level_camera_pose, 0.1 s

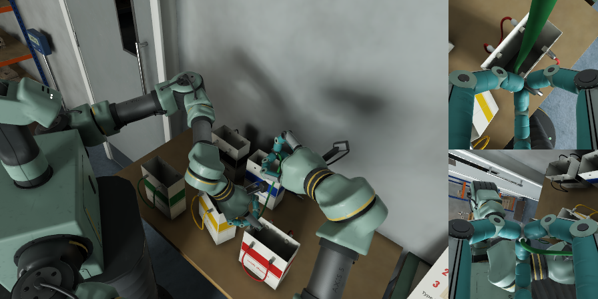R 140 434 467, -32 36 88, 7 93 -36, 7, tips 0 -12 132, 9 5 132, -10 6 132. L 125 677 441, 60 80 -3, 41 -34 -85, 8, tips 0 14 133, 8 -4 130, -11 -9 133. Base. Camera 1801, 4 68 73, 100 -6 0
R535608367468536588507593464007t500500500i500500500m500500500 L531669360560580497541466415008t500500500i500500500m500500500 B500500500

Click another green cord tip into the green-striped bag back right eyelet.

R535608367467534588504594465006t500517487i478488480m522487479 L532671357562578498539467414017t500505500i505497500m496498500
